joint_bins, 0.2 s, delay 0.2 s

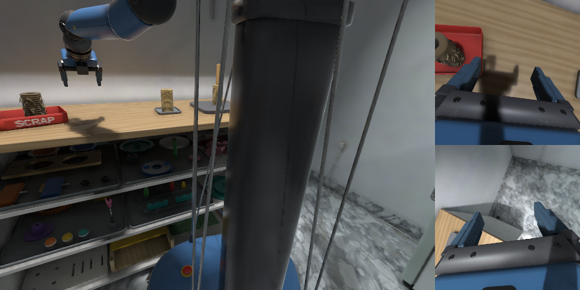R joints 33 1 113 0 -75 -165, 488 -485 1039, 52 -35 -78, -70 -70 -16, 94. L joints 44 -8 97 19 -52 150, 440 480 910, 62 24 -75, 35 -94 -1, 94. Torso joints 816. Base. Camera -455 203 996, 89 -25 -37, -25 -97 4

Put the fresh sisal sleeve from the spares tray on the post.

128 128 128 128 128 128 255 102 123 133 124 129 132 255 128 128 128 128
